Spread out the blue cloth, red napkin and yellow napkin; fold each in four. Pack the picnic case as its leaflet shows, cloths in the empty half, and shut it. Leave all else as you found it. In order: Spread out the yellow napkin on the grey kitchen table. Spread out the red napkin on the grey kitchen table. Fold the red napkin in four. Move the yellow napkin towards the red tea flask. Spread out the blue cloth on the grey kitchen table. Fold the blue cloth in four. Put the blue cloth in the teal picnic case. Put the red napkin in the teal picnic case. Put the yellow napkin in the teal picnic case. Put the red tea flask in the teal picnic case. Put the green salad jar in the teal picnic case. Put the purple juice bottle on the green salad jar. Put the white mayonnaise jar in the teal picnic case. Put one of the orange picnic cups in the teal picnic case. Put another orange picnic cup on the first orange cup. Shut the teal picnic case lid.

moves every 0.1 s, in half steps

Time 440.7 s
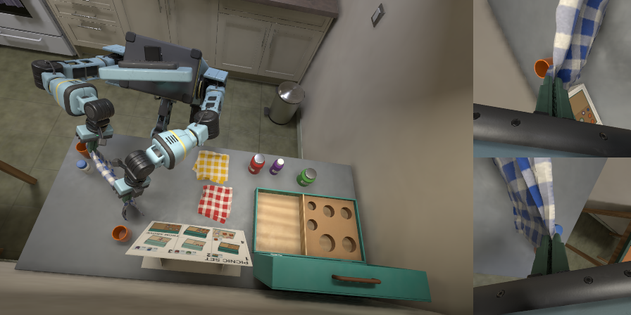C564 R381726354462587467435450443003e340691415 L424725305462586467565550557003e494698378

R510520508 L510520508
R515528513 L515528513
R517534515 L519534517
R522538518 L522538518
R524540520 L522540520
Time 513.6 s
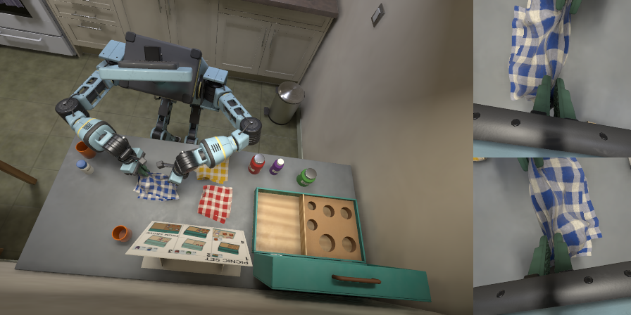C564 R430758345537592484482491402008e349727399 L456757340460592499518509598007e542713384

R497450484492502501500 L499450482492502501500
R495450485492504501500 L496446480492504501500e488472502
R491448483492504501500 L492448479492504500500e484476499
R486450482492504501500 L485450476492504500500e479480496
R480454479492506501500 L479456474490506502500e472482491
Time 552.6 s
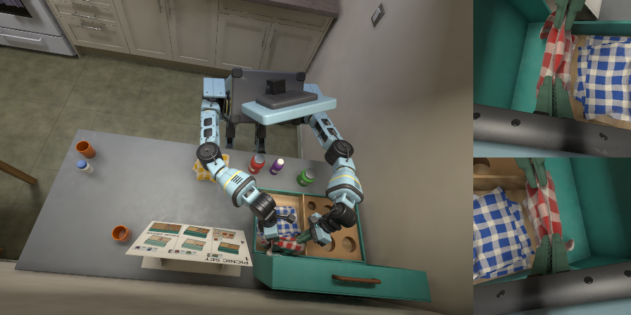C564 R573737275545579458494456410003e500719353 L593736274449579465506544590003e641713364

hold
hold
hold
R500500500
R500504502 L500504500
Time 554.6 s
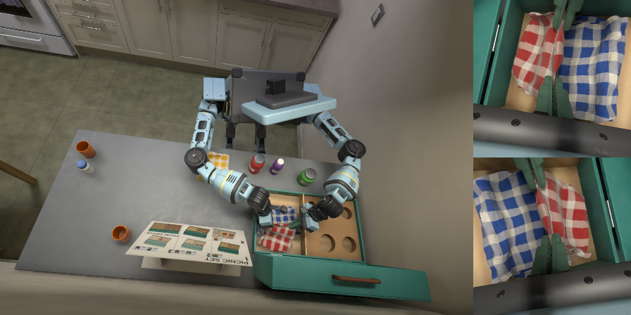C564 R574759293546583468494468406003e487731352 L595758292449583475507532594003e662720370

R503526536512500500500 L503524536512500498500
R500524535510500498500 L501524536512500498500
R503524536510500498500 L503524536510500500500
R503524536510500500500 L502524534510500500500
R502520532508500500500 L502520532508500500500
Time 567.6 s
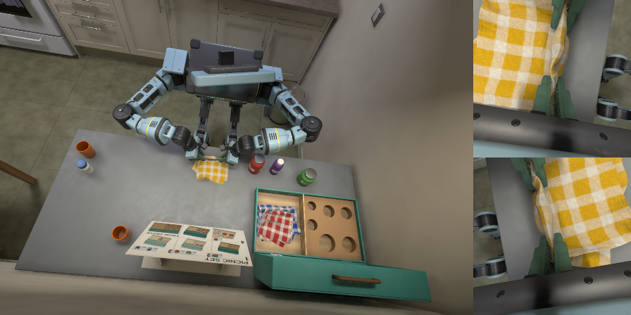C564 R493776377549587493493496400008e397746411 L513776376451587500507504600008e614717396

R499506494 L499508496
L499508496
Le495498497
hold
hold
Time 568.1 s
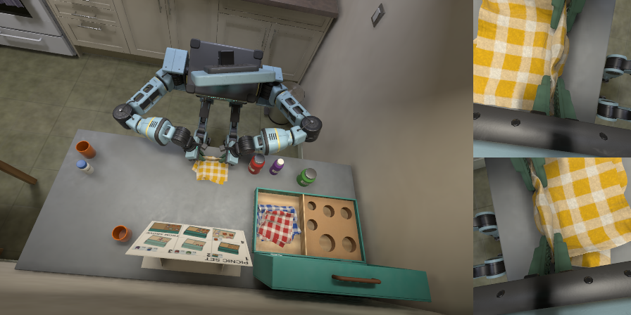C564 R493776377549587493493496400008e397746411 L513776375451587500507504600008e613717396

R500498498 L500500498
R500488498 L502490498
R501474496498502500495 L499474496498500500495
R502464498 L499462496
R500460498498500500500 L500460498496500501500
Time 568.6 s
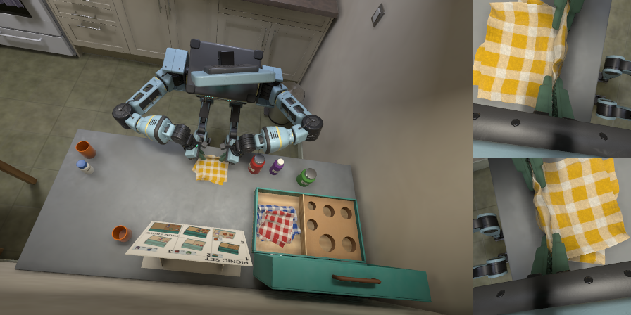C564 R493771377548587492492495400003e398743410 L513770375451587500507505600003e614715396

R499462496498500500500 L499462496e497474507
R501462496 L499462496e495476505
R500464498498500500500 L499462496498500498500
R499468496 L500468498
R500476498498500500500 L500476498
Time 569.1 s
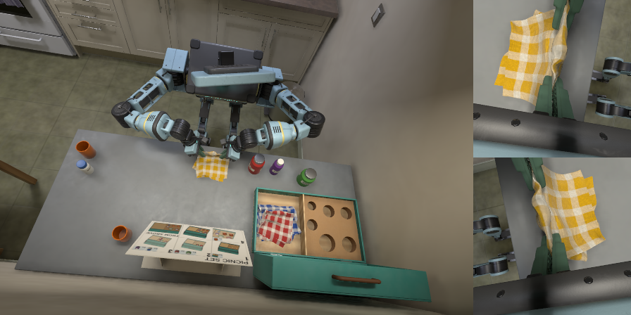C564 R493761376548587490492493401003e399738409 L513761374452587498507507600003e614709398

L500486498
R500496500
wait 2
R500496498 L500496498498500500500
R501492494498500500500 L501492494
R500484490e502484498 L500482490498500500500
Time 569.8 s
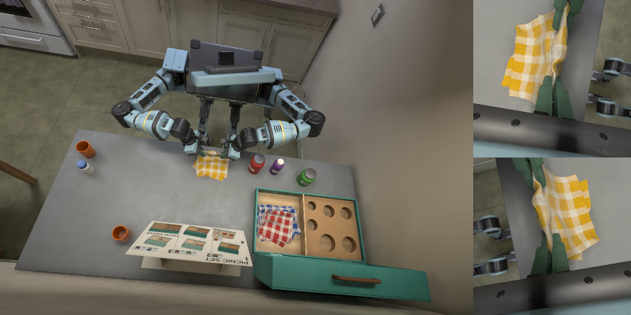C564 R493759375548587490492493401003e399737409 L513758374451587497507507599003e613709398

R499476486496500501500 L499474486496500501500
R498466480494500499500 L498466480494500501500
R498460478494500499500 L497458474494500501500
R497456476494500501500 L499456472494500499500
R499456472494500501500 L500456469492500500500
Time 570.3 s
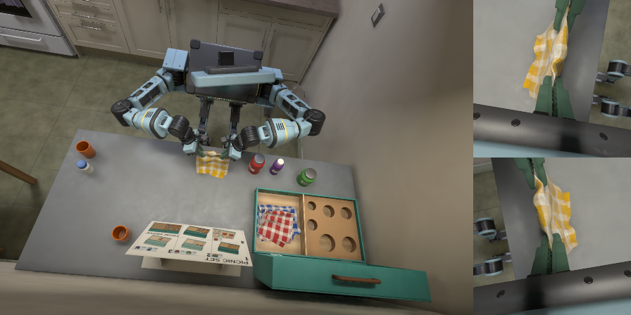C564 R492750370547587486492488401003e401731407 L513749368451587493508512599003e612706398

R502458469494500501500 L502458467492500501500
R504462467492500501500 L503462463494502501500e492486501
R505466462492502501500 L506468458494504501500
R507470460494504499500 L508472456492504501500
R510474457494506499500 L509476453492504501500
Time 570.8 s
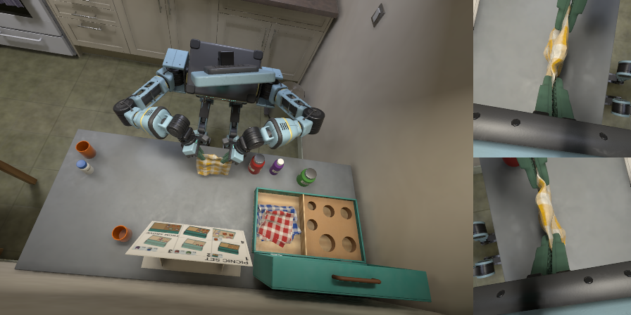C564 R493741361547586480491482402003e406726404 L514739358450586489510518598003e610703398

R512476455492506501500 L511476453492504500500
R511478453492504501500 L513478451494504499500
R511478453492504501500 L513478451494504501500
R511476453494506501500 L513478451494504501500
R514476455494506501500 L513478451492504501500
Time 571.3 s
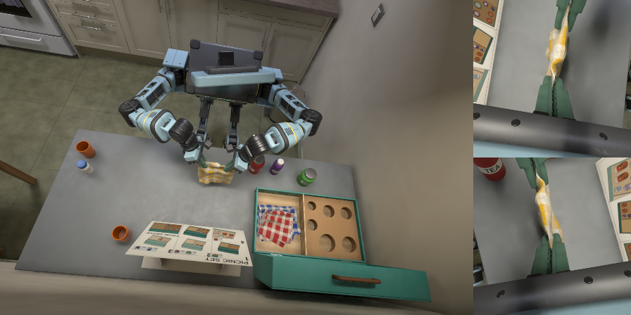C564 R497734348545585473487476404003e414721401 L517733345449585486514524596003e606704396

R514476455492504501500 L511478451492504501500
R512478455492504500500 L511478451492504501500
R511478453492506500500 L511478451492504500500e476492492
R511476453492506501500 L511478451494504499500e472490493
R512476455492504501500 L513476453494504501500
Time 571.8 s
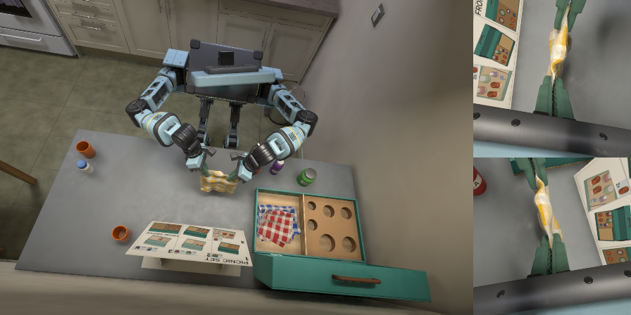C564 R500728336543584466483470406003e423717398 L520727332447583483517530594003e601703394

R512478457494504501500 L512480455494504501500
R509480464494504501500 L509482460494502501500
R507484470 L508486468494502499500
R504490479496502499500 L506490478
R504494487 L504494487
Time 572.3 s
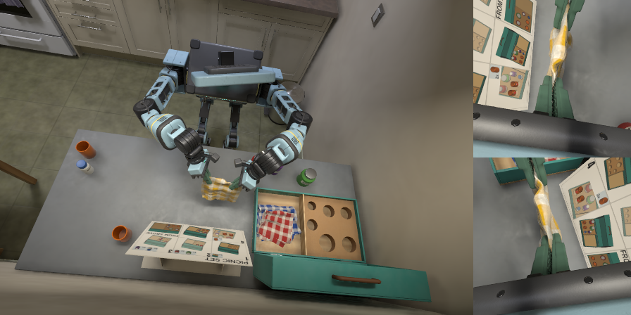C564 R502723327541582461481466408003e431713397 L522722323447582481520534592003e594703392

R501498496498502500500 L501498494
R500498500
hold
hold
hold
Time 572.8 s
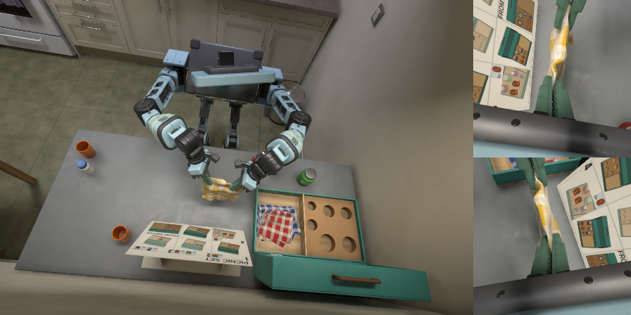C564 R503723326541582460480465408003e432713397 L523722322447582481520534592003e593703392

hold
hold
L502500500
hold
hold
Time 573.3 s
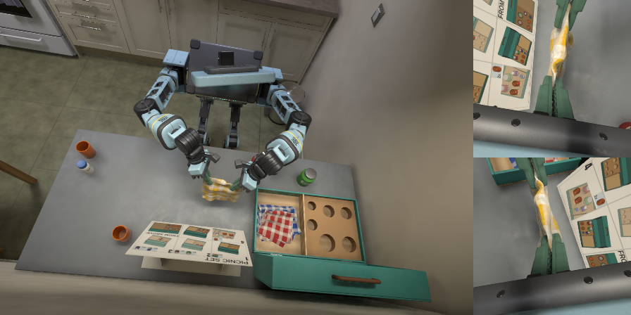C564 R503723326541582460480465408003e432713397 L523722322447582481520534592003e594703392

hold
hold
hold
B501502501
B504506502
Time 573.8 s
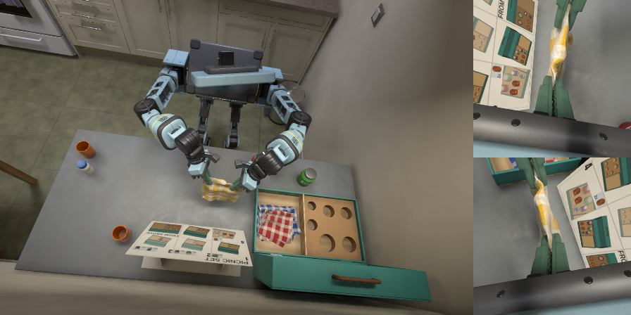C564 R503723326541582460480465408003e432713397 L523722322447582481520534592003e594703392

L502500498 B508511505
B511517507
B515522510
B518527511
B521531513
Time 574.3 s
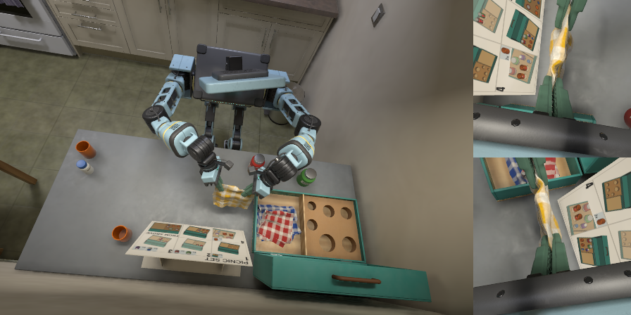C564 R517723319542582461483465408003e444713387 L537722315447582479517534592003e606703387

B522534514
B523536515
B524537516
B524537516
B523535515
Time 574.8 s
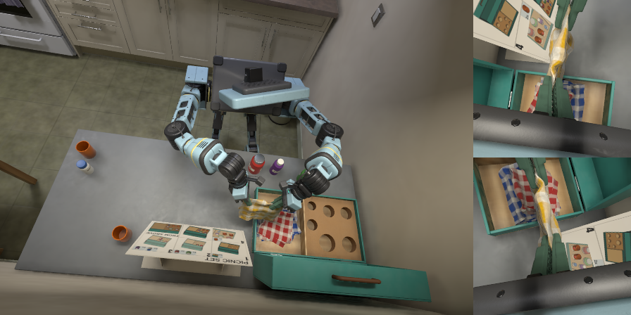C564 R546723306544582464488466407003e469713370 L566722303448582476512534593003e630703379

B522533514
B520530512
B517526511
B514521509
B511516507
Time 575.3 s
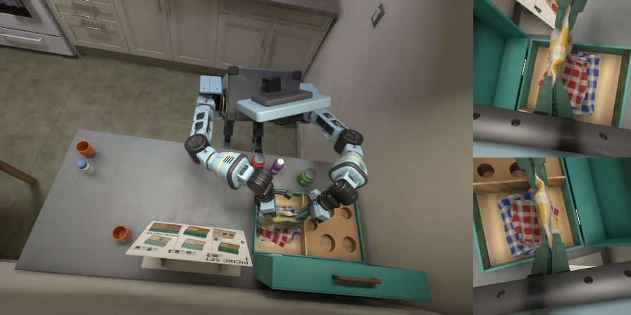C564 R569723296546582466492466406003e489713357 L589722294449582474508534594003e650703373

B507510504
hold
hold
hold
hold
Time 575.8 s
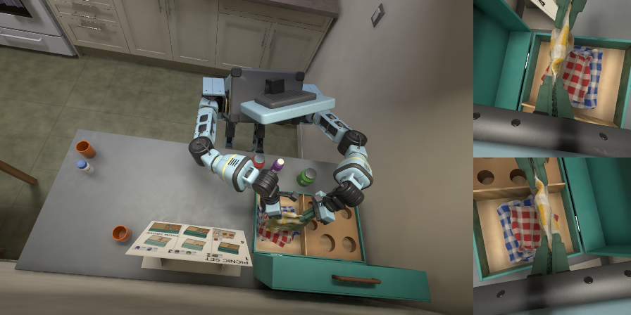C564 R572723295546582466493465406003e492713355 L592722293450582474507534594003e653703372

hold
hold
hold
hold
hold
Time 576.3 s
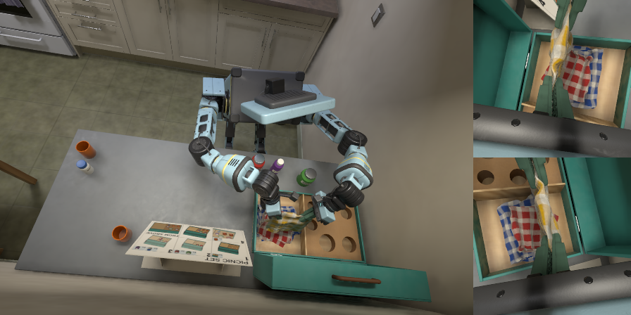C564 R572723295546582466493466406003e492713355 L593722293450582474507534594003e653703372

L500500500
hold
hold
R500500500
hold
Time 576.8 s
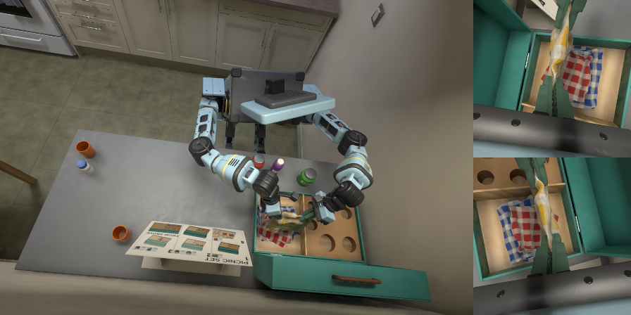C564 R572723295546582466493466406003e492713355 L593722293450582474507534594003e653703372

hold
hold
hold
hold
hold
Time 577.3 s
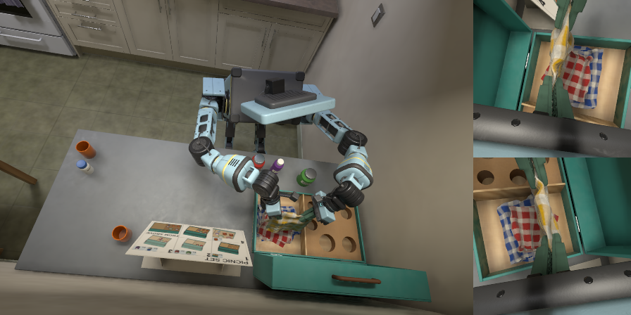C564 R572723295546582466493466406003e492713355 L593722293450582474507534594003e653703372

hold
hold
R500500498 L500500498
R501502494 L501502494
R500504490498500500500 L502504489498500500500
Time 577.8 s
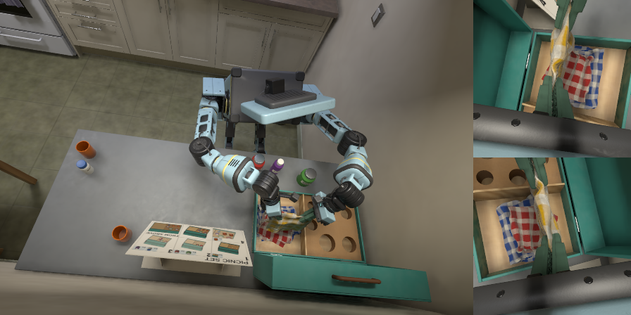C564 R572723294546582466493465406003e493713355 L593722292450582474507534594003e652703372

R501506486496500501500 L503506483496500501500
R502506477496500501500 L502508477496500501500
R503508473496500501500 L503510473494500499500
R504510469494498499500 L504510469494498499500
R503512465494498499500 L505512464494498501500
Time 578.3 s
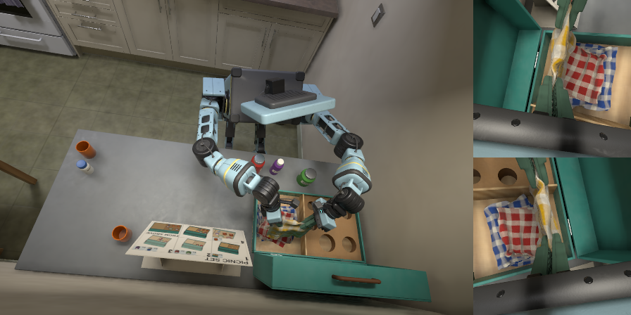C564 R573725287546581463494462408003e496714355 L594724285449581470506538592003e649705370

R501516463494500501500 L503518465494500501500
R502520465494500501500 L504522467494500499500
R502524469494500501500 L502524469494500499500
R501526473496500501500 L503528471
R501530475496500499500 L503530475496498501500
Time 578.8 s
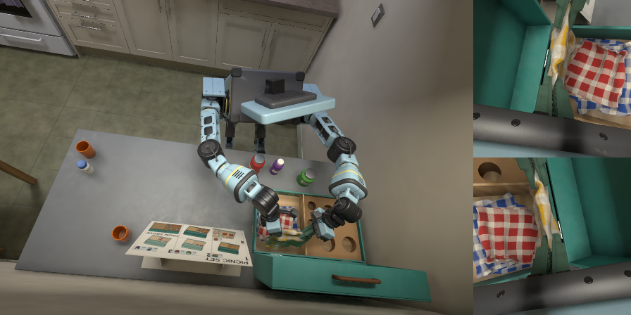C564 R574731279546579460494458410003e501716354 L594731277449579467507542591003e643709366

R500530478496500499500 L502530479496498501500
R501532486 L502532487496500499500
R501534494 L501534496
R500536502498500500500 L503536504
R500536510 L502536512
